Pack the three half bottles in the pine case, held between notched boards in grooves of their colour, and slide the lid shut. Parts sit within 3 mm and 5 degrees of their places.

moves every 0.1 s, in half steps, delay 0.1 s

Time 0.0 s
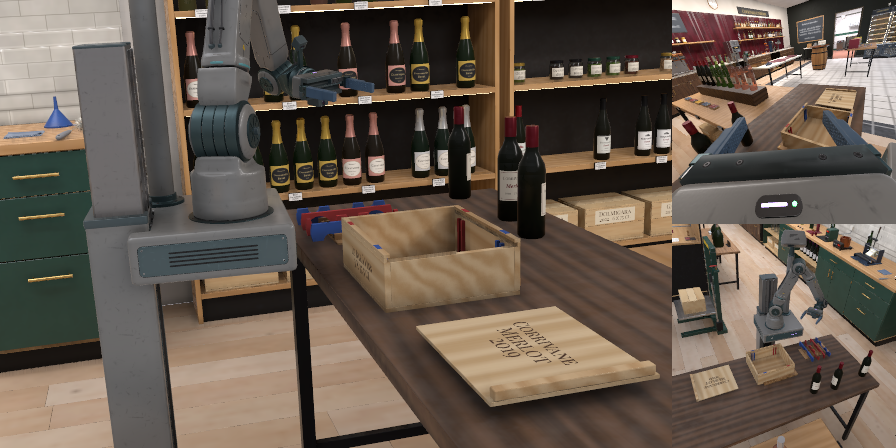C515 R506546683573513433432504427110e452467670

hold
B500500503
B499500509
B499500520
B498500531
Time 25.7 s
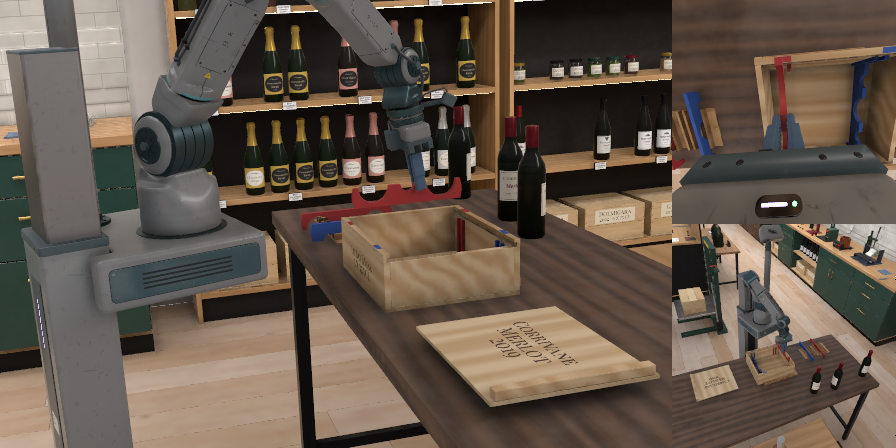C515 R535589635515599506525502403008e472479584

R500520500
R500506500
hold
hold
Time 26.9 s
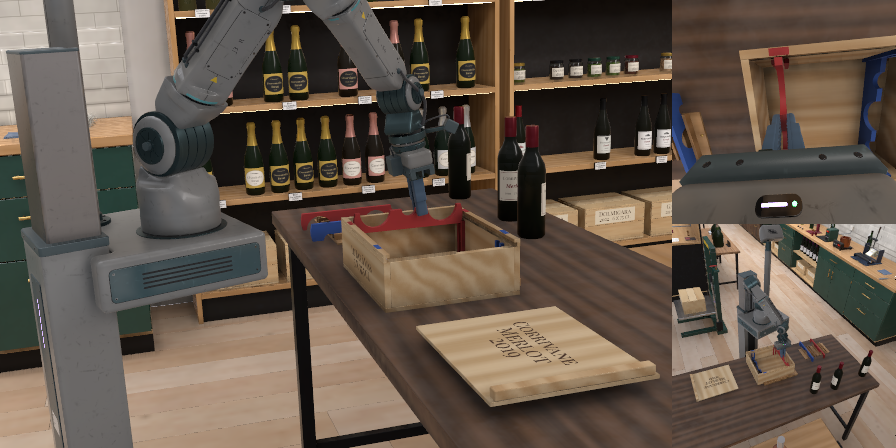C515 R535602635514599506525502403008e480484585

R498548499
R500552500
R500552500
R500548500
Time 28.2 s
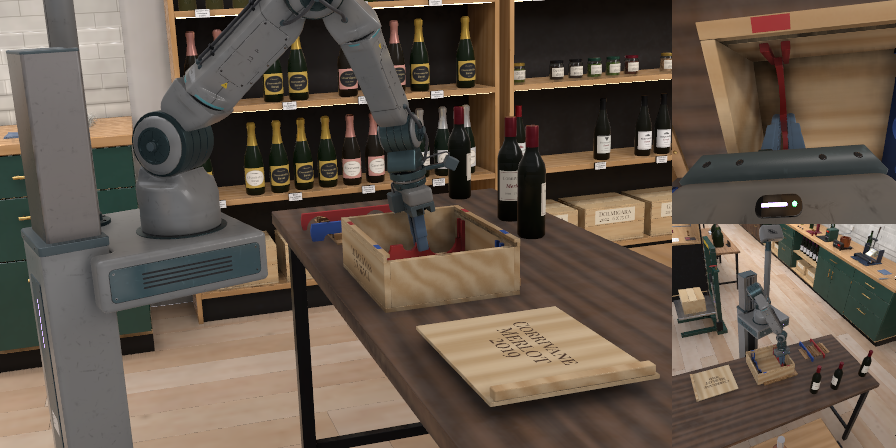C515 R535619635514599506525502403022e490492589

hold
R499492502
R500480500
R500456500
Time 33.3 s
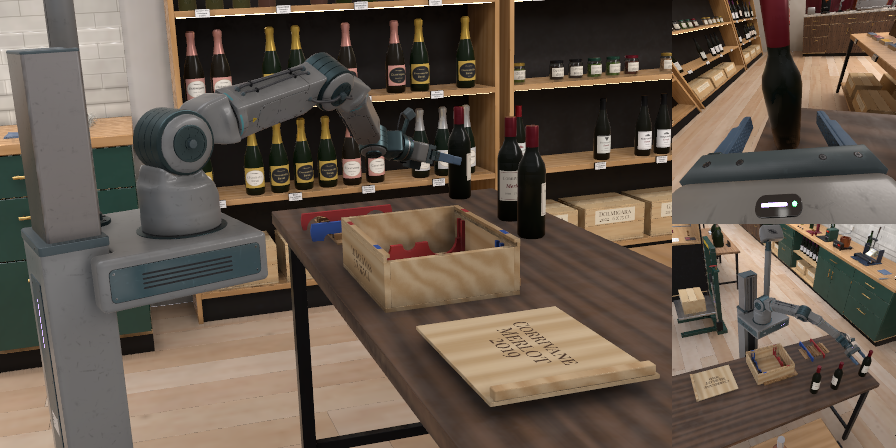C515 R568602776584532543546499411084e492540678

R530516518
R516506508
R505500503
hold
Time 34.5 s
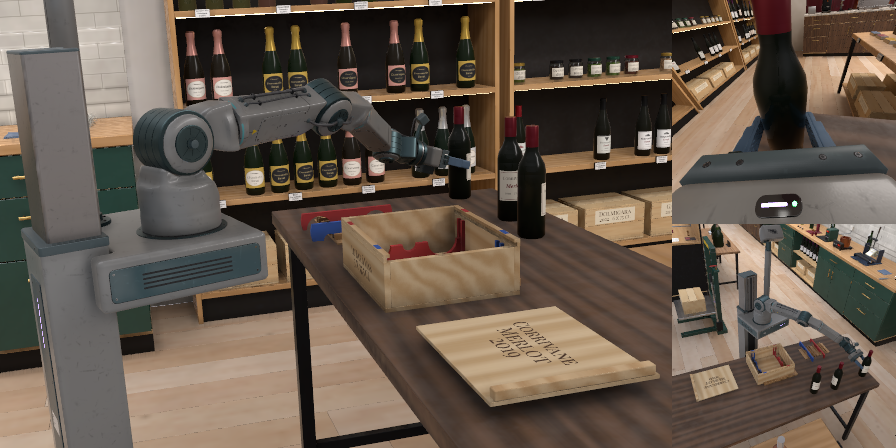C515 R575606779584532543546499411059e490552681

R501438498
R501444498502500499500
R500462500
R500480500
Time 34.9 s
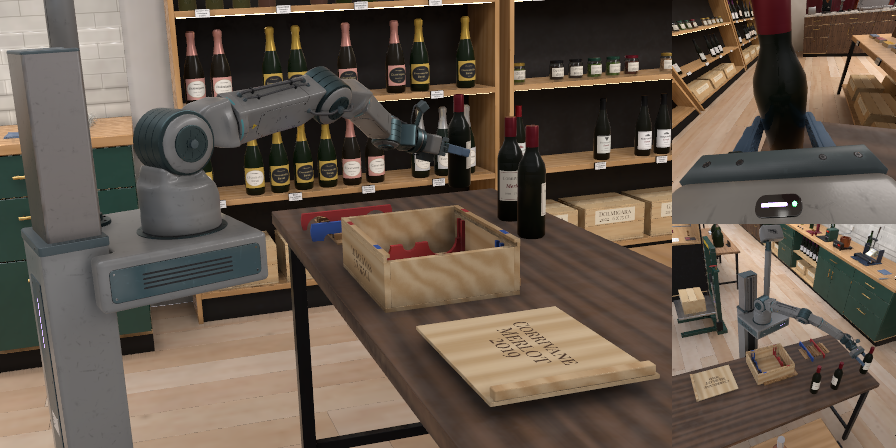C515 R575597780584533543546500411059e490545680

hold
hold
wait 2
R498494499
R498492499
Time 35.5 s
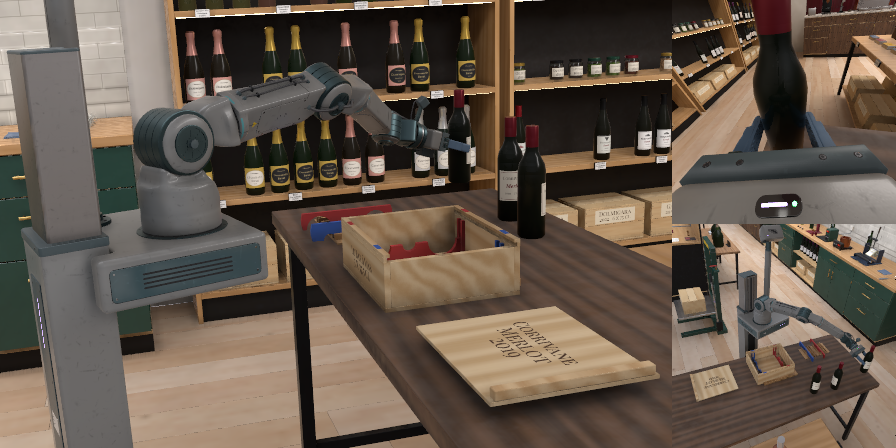C515 R576595780584533544546500411059e490543680

hold
hold
hold
R499482498
R498464493
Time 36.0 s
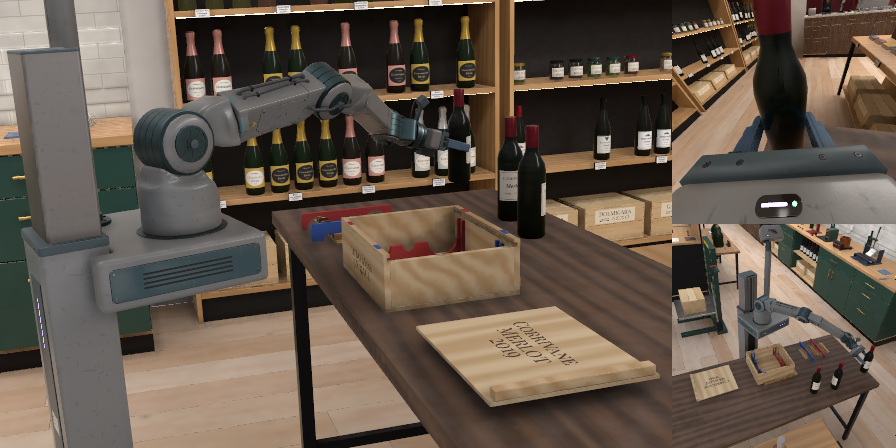C515 R575595780584533544546500411059e490543680

R496438483501504502500
R493428465501510511500e511432472
R484442436501520519500
R475472407503528528500
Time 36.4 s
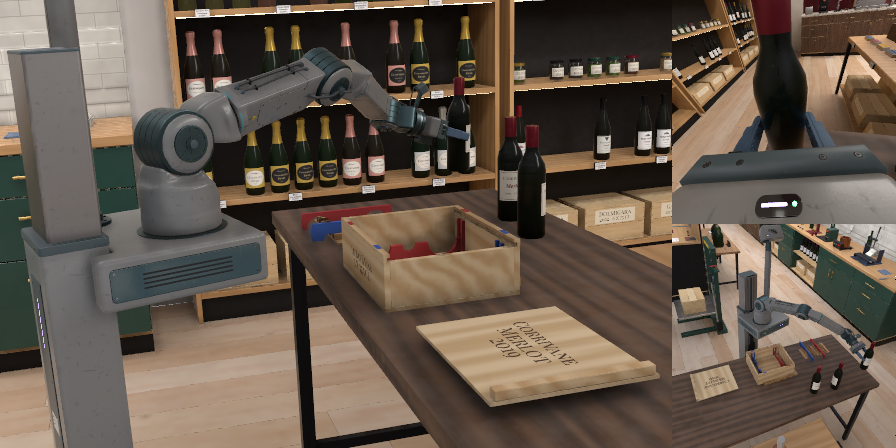C515 R575585777584535541543502410059e491534676

R466496384503536536500
R462506368504542540500e516426432
R458508359503544544500
R457510357503544544500
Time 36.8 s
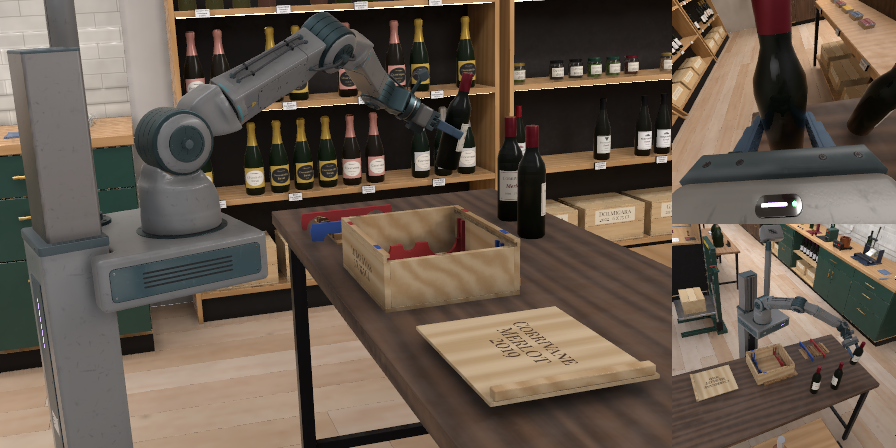C515 R568582755581555522519511402059e494517664

R454508358503544544500
R450510359503544544500e511454416
R450506359503544544500
R450506359504544547500
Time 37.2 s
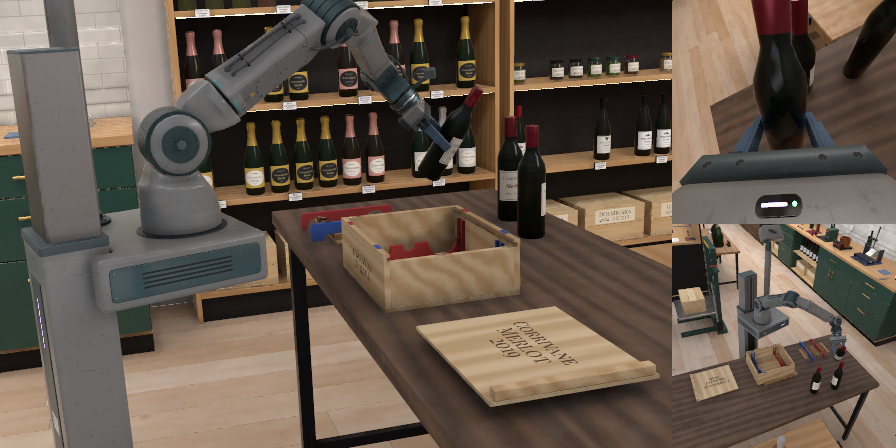C515 R559584726563578501485514402059e496505648

R447504360504544547500
R447504360503544544500e506474406
R447502362503544544500
R446500364505544545500
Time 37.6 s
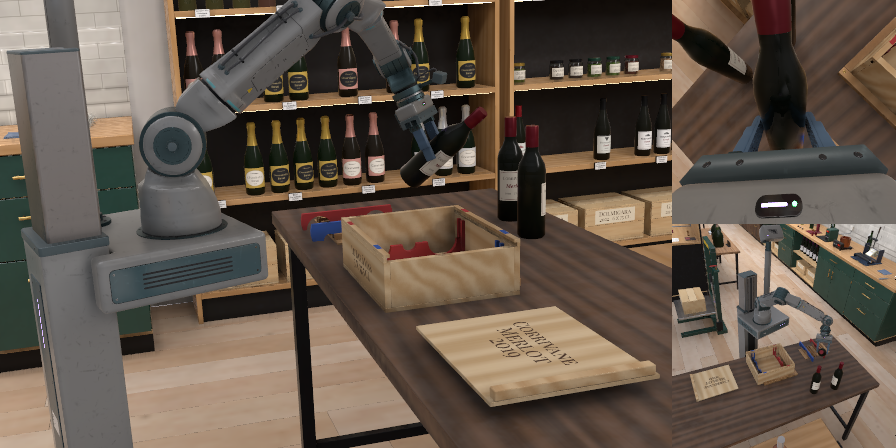C515 R549585698533594488453506412059e497497629

R444498364504544547500
R444498366504544547500e495494400
R445498368504544547500
R445496368505544545500
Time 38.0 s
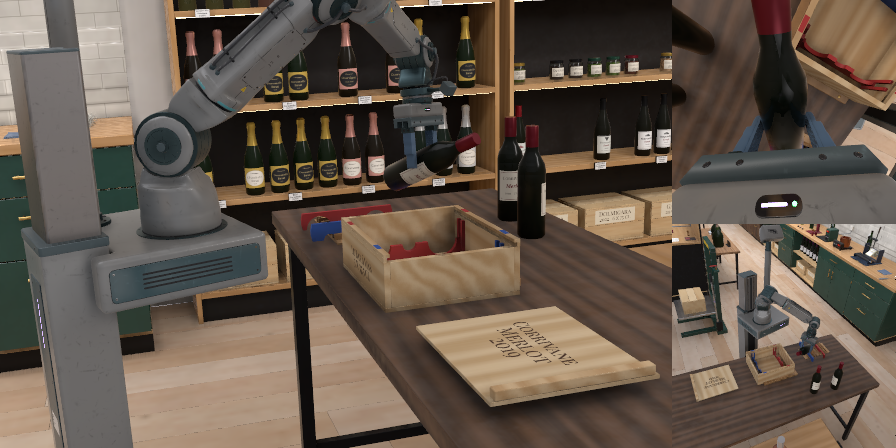C515 R538585670498599487429489430059e496494608

R445494368505544545500
R445492370505544545500
R446492372504542547500e479516404
R450492375505542545500
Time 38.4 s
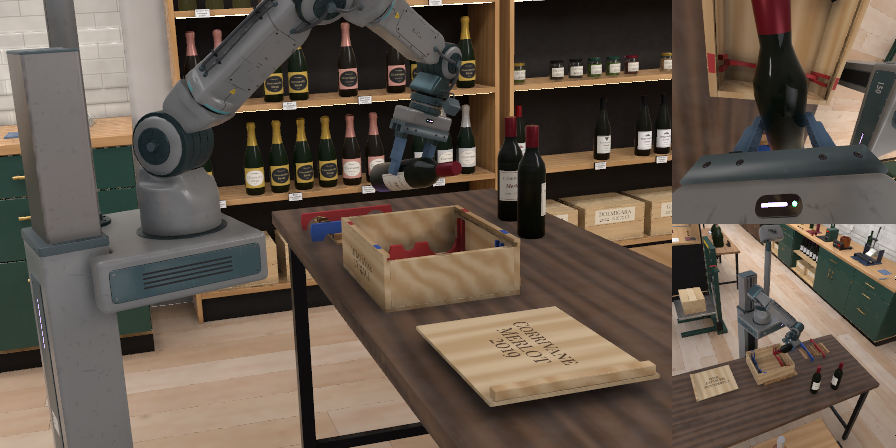C515 R528585644465594496418467453059e491494588

R455496387504538540500
R461504403505534536500
R470530432504524526500
R482554456502516517500
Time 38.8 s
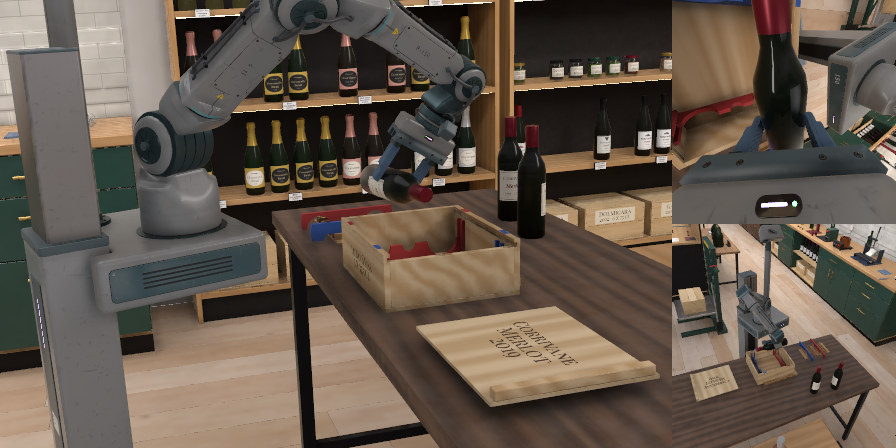C515 R519584621441580512420445474059e486497571

R491556479
R498540493501502504500
R498518499
hold
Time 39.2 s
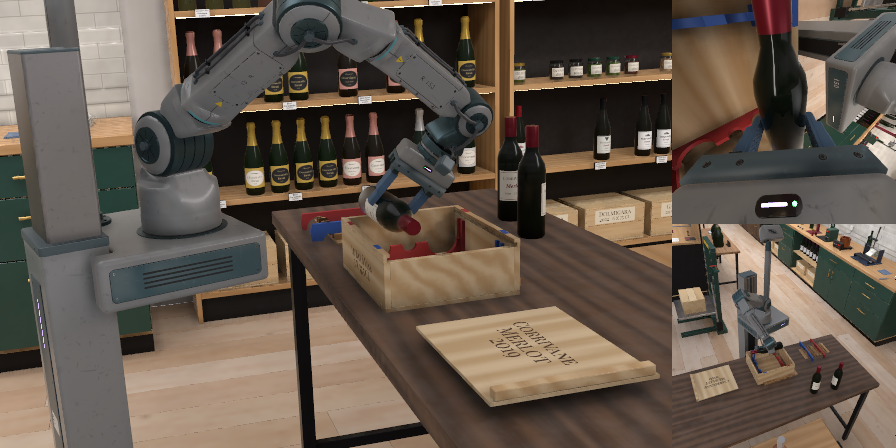C515 R517595615436575517423440479059e489504566

hold
hold
R500496500499500502500
R500498500
R500510500
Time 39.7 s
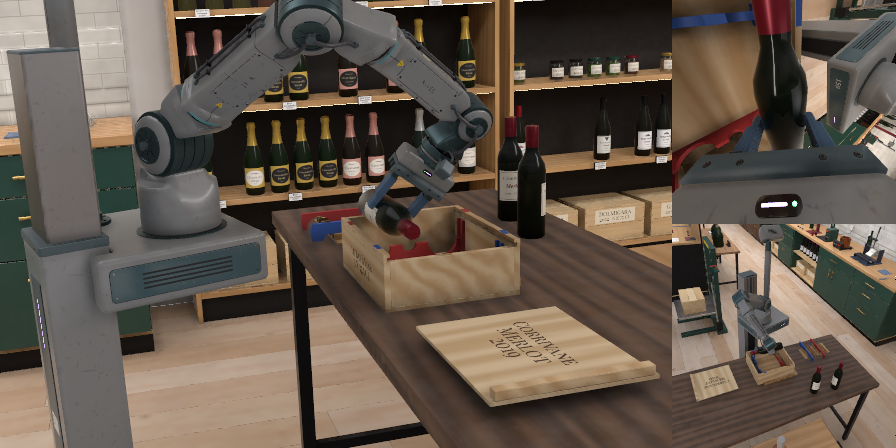C515 R516596615436575517423439479059e489504566

R499526502499500502500
R499542502
R499552502e520538493
R496554499
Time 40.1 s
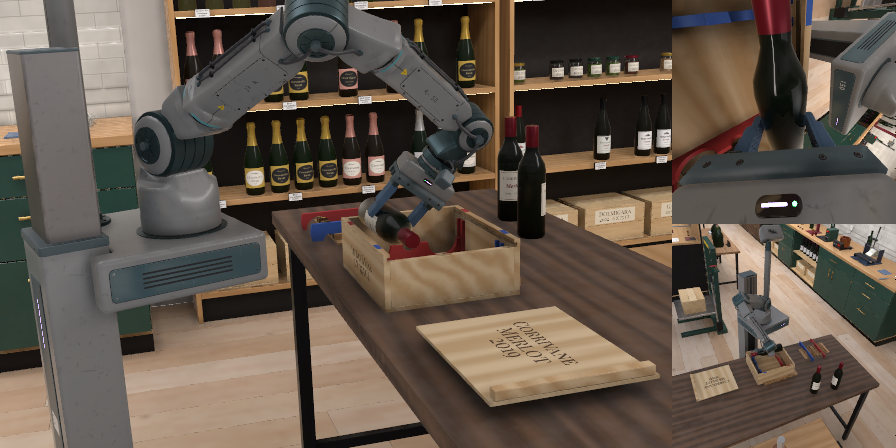C515 R516601615435574516424438479059e492508566

R496550499
R496542499
R496534499
R496524499
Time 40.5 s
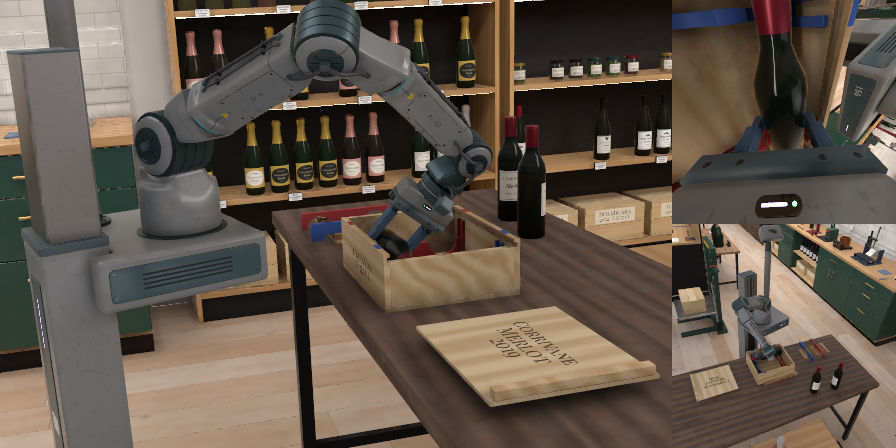C515 R516612615435574516424439479059e495515565

R498514499
R500504500
R501500498
hold
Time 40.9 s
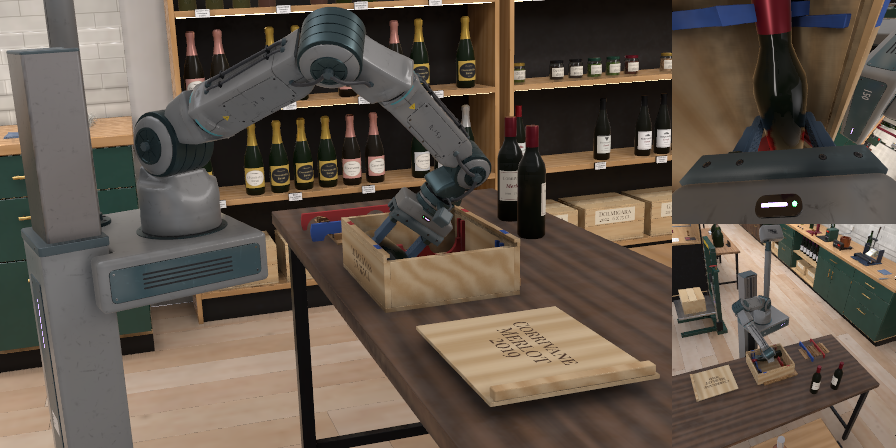C515 R515616615435574517424438479059e496517565

hold
R500496500
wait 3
R500500500500500500510
R500500500500500500504
hold
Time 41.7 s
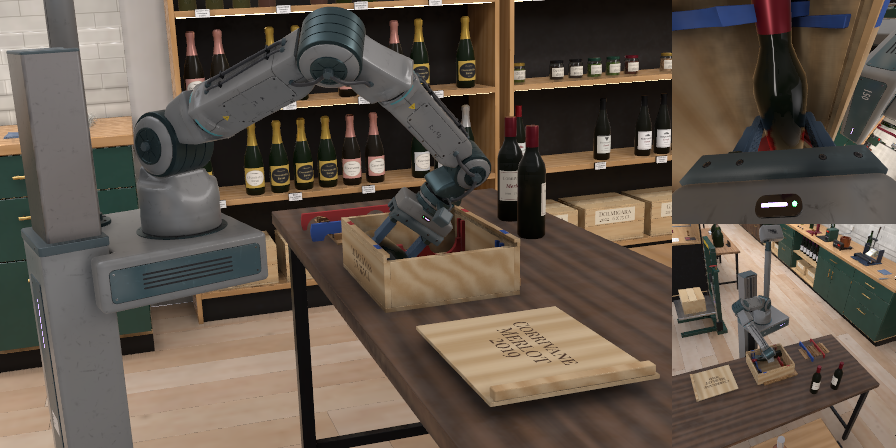C515 R515616615435574517424439479063e496517565

hold
R504496501
R510488503
R519474505
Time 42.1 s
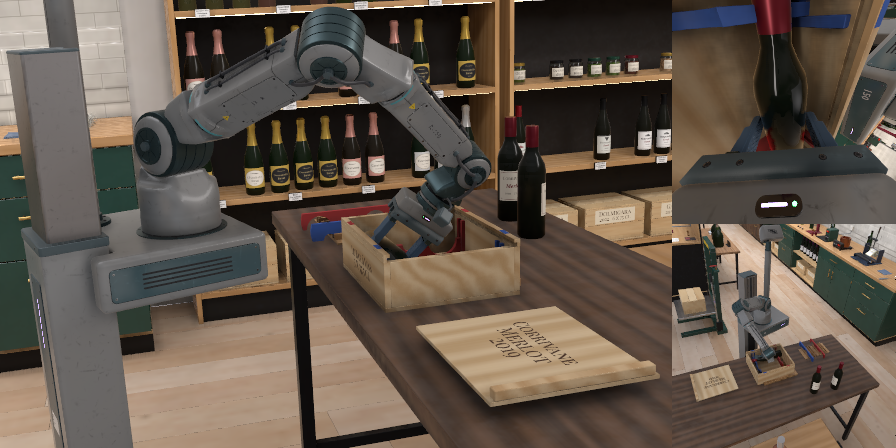C515 R515616615435574517424438479063e496517565

R528452505
R526430505
R515412504
R503402503
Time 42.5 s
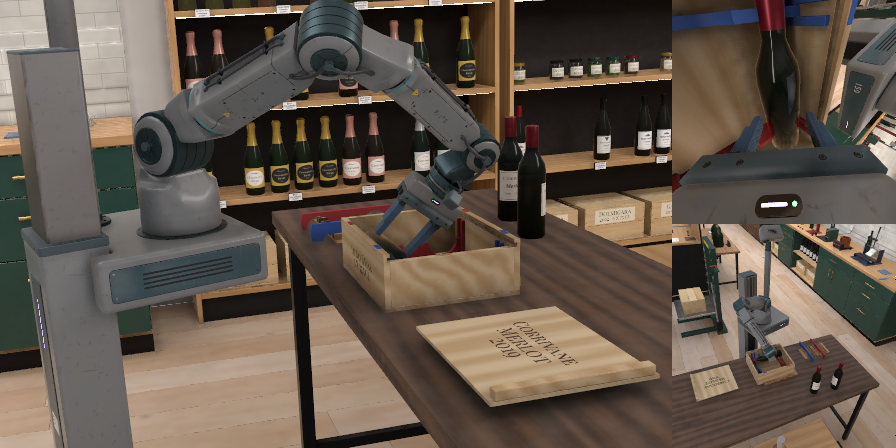C515 R520607616435574517424439479063e495513567

R501394502e465446507
R503402505497498497540e468450512
R511424515492494492540
R517452531488486482539
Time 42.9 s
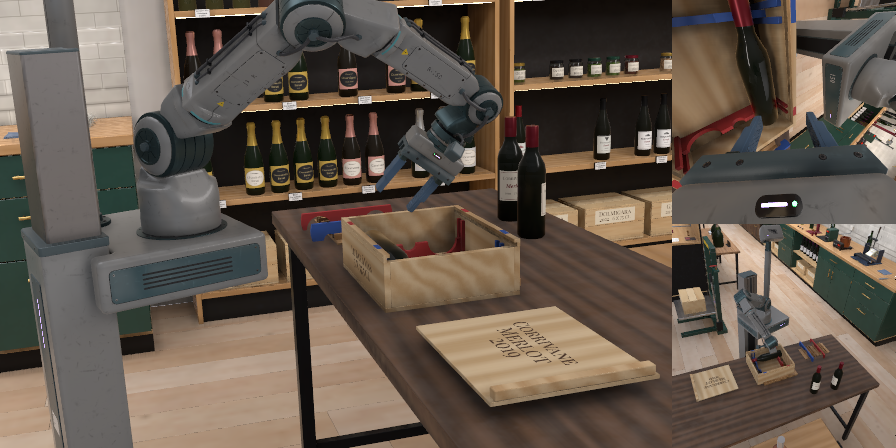C515 R521586616436575516423439479071e489502570

R527484548482478473500
R536506561477474463500
R544516569472468458500
R549514573471466453500
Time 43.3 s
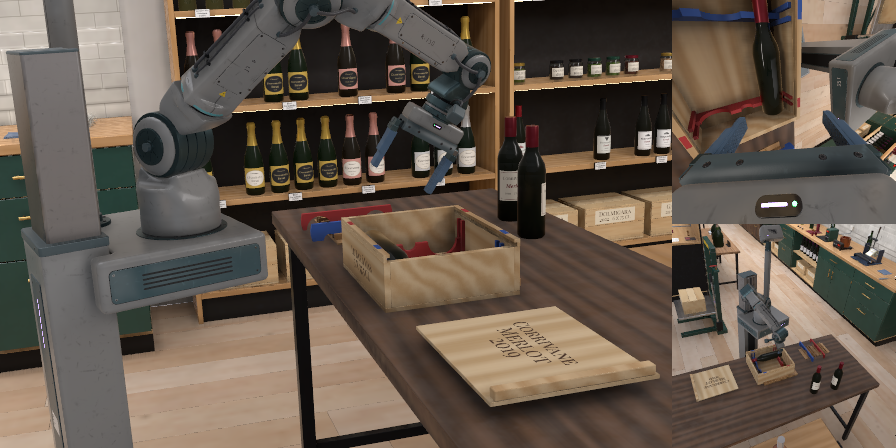C515 R526581625450587498416451475110e488494581

R553512574471464453500
R556510572471462451500e510486587
R558510573473460452500
R558508573473460452500
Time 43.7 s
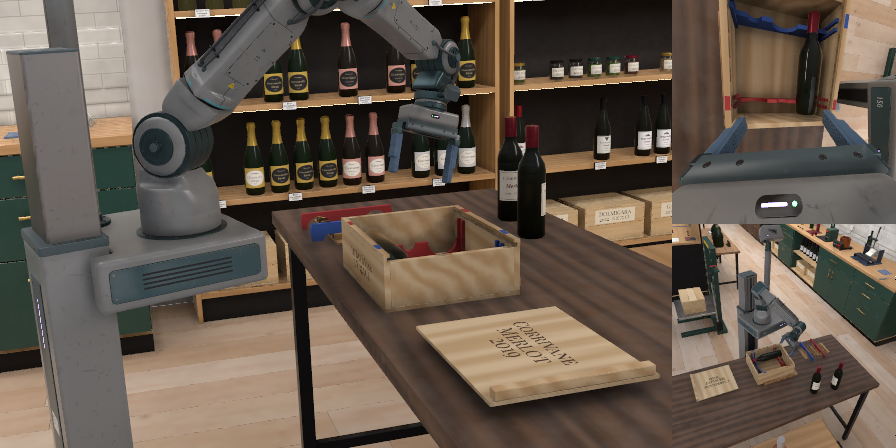C515 R536584640485594470412473461110e491490600

R558506573473458454500
R560504573475458454500
R560504571477456455500e508514572
R562502570476454457500
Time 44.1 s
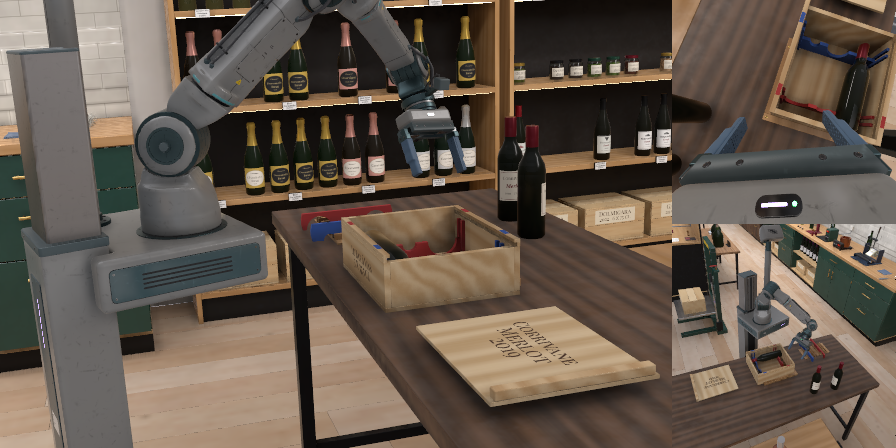C515 R548586655526585455421492439110e492490617

R563502568476454457500
R563500568478454457500
R561500567478452459500
R560500563478454463500e514532541
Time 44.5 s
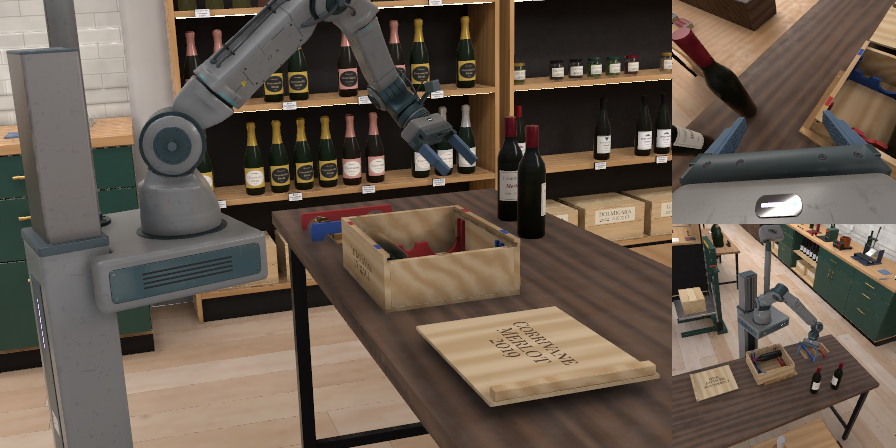C515 R561586670564564458444502417110e493494631

R554504553481458468500
R552516538486466474500
R553536518490476483500
R553552503494488490500
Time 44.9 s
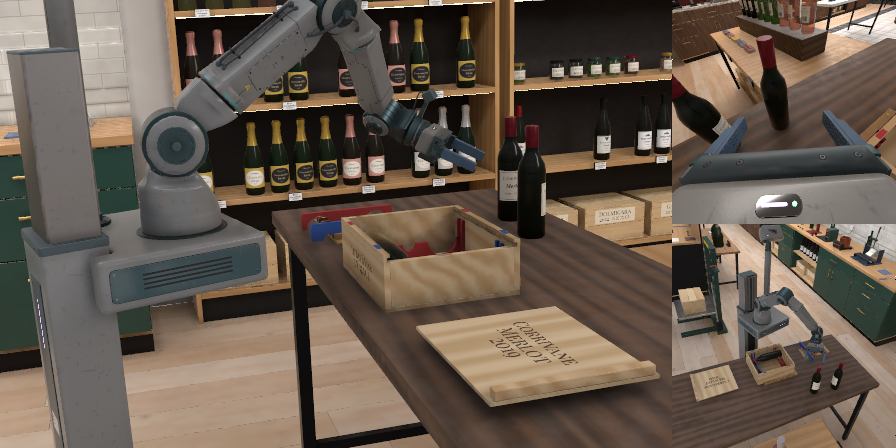C515 R572587682587542474471500404110e496500638

R543546495497494495500
R524530494
R510512494
R503504497
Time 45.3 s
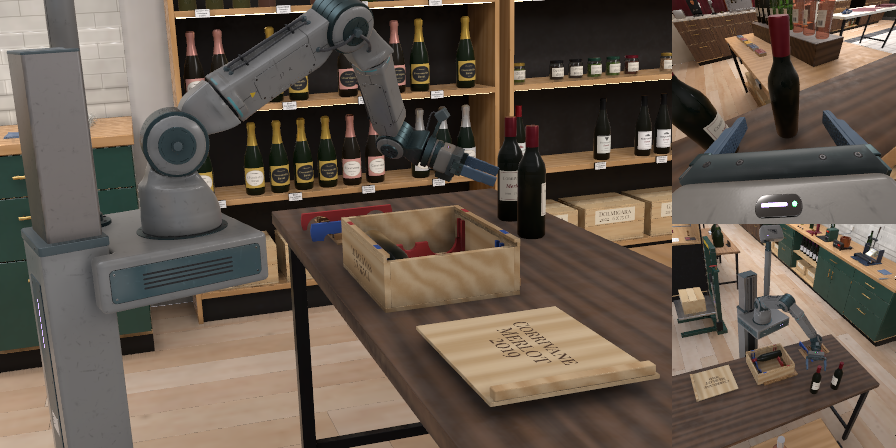C515 R580596682590537478477499403110e501508641

hold
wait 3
R499502502
hold
hold
